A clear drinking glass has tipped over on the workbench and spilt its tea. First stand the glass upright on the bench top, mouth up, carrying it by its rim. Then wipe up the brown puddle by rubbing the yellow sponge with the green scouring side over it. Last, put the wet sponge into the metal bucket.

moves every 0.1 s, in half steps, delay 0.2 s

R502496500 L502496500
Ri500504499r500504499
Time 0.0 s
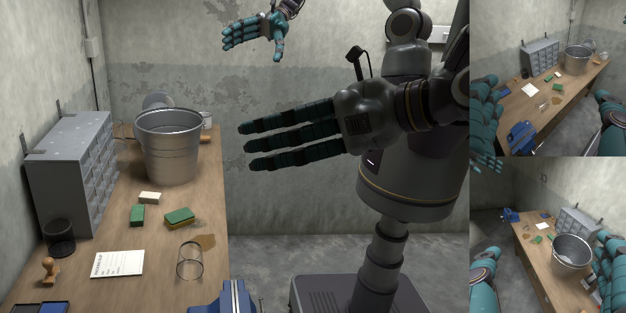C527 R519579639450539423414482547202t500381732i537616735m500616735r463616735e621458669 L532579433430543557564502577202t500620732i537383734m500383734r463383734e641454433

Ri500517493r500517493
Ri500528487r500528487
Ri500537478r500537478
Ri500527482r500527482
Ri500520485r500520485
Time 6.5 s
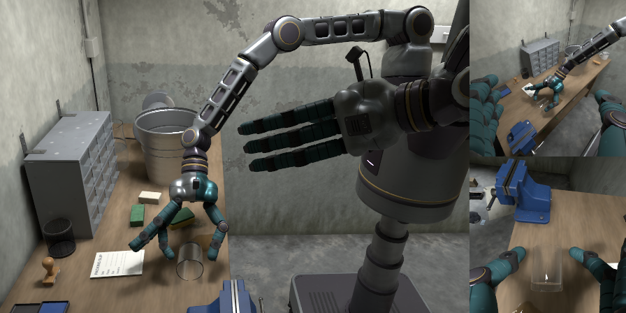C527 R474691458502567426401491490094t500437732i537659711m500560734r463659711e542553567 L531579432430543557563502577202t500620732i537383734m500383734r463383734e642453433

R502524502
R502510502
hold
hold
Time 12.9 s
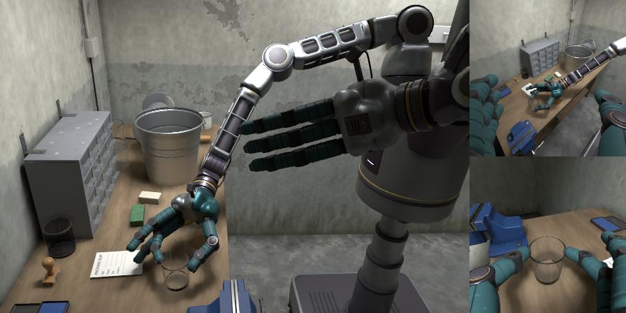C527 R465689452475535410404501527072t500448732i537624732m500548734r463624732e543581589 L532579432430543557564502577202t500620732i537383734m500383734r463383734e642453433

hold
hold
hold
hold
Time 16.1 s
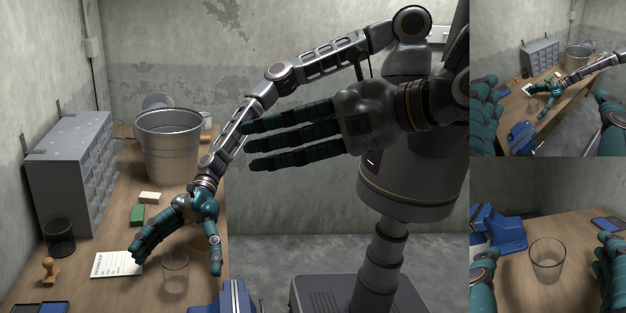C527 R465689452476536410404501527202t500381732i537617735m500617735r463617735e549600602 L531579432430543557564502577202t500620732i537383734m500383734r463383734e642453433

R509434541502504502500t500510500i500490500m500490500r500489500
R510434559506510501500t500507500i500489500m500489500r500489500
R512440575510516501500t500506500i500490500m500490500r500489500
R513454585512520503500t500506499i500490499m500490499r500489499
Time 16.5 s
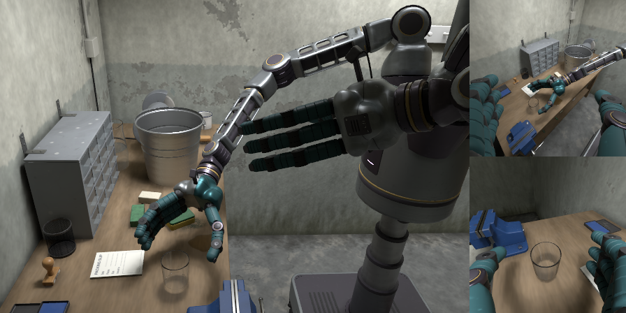C527 R465678458472537412405499530179t500395732i537602735m500602735r463601735e548595613 L531579432430543557564502577202t500620732i537383734m500383734r463383734e642453433

R512470591514524502500t500507500i500490500m500490500r500489500
R508486594516526502500t500508500i500489500m500489500r500488500
R506500592517526504500t500509500i500488500m500488500r500488500
R502510590519526504500t500509500i500489500m500489500r500488500
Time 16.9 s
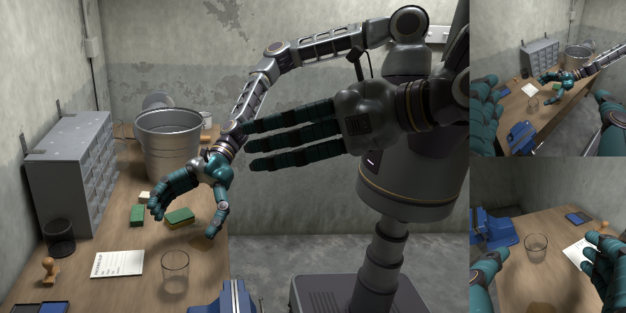C527 R467671477455545423412493547159t500402732i537589735m500589735r463588734e549588635 L532579432430543557564502577202t500620732i537383734m500383734r463383734e642453433

R500518591519528504500t500509500i500489500m500489500r500488500
R498522591518530502500t500510500i500488500m500488500r500488500
R496532593516530502500t500510500i500488500m500488500r500488500
R494534589516526502500t500511500i500488500m500488500r500488500
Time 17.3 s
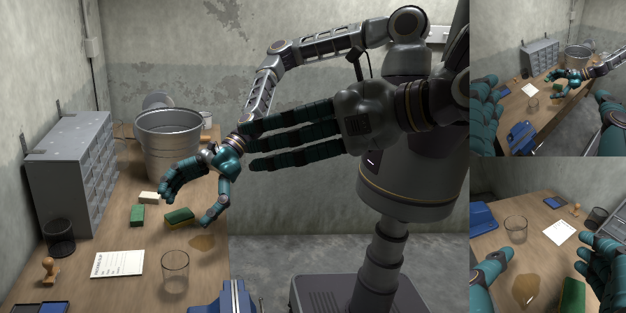C527 R467673497439553441424484563136t500412732i537575735m500575735r463573735e554588646 L531579432430543557564502577202t500620732i537383734m500383734r463383734e641453433

R493534585514522502500t500511500i500488500m500488500r500488500e516520514
R494526573510516501500t500511500i500488500m500488500r500488500e514516515
R496522559t500511500i500489500m500489500r500495500e514510519
R498512538t500511500i500495500m500495500r500495500
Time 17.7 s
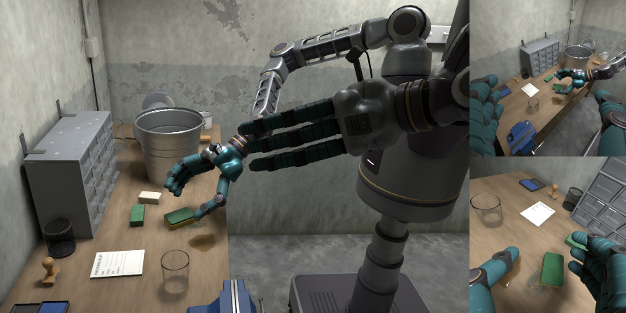C527 R465680515430557457436476573109t500424732i537561735m500561735r463558735e558591651 L531579432430543557564502577202t500620732i537383734m500383734r463383734e641453433

R500504520502502500500t500512500i500496500m500496500r500497500
Rt500512500
Rt500512500
R502496500t500502500i500497500m500497500r500497500
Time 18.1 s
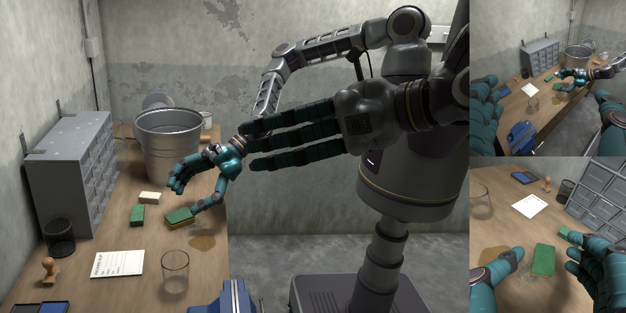C527 R464683522429557460438474574088t500436732i537553735m500553735r463552735e560592655 L532579432430543557564502577202t500620732i537383734m500383734r463383734e642453433

Rt500502500i500499500m500499500r500499500
R502496502t500502500
Rt500506499i500498499m500498499r500498499
R502496500t500502500i500500499m500500499r500501500
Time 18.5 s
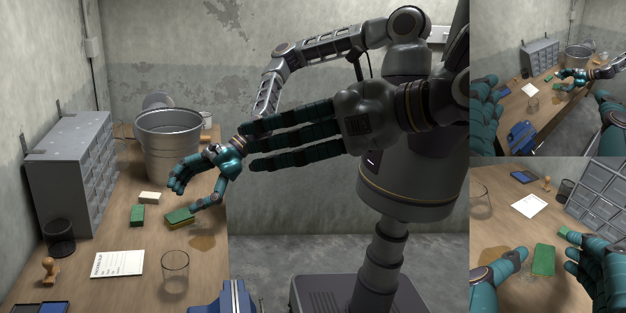C527 R464683522429558460438474574080t500443732i537551735m500551735r463551735e560592655 L531579432430543557564502577202t500620732i537383734m500383734r463383734e641453433

Rt500502500i500501500m500501500r500501500
hold
hold
R494510499
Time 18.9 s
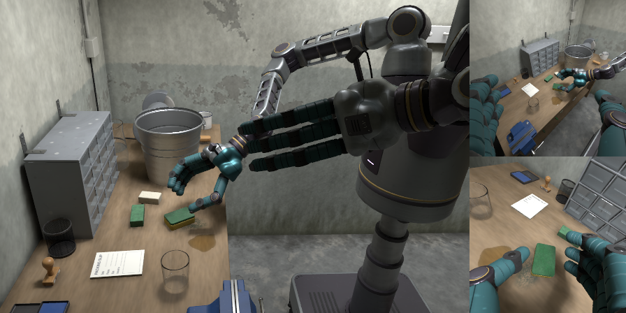C527 R464683522429558460438474574077t500446732i537551734m500551734r463551734e560592654 L531579432430543557564502577202t500620732i537383734m500383734r463383734e641453433

R485526496
R479542490
R479550492
R485550494e509544473
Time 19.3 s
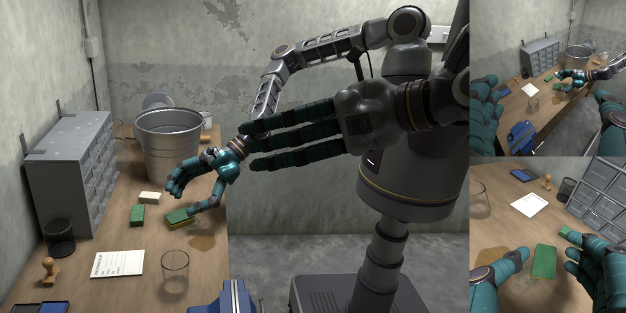C527 R462687520429558460438474574077t500446732i537551735m500551735r463551734e559594652 L532579432430543557563502577202t500620732i537383734m500383734r463383734e642453433

R494542499e512542479
R500532502e510532485
R502522504e507522489
R502510504e503514492
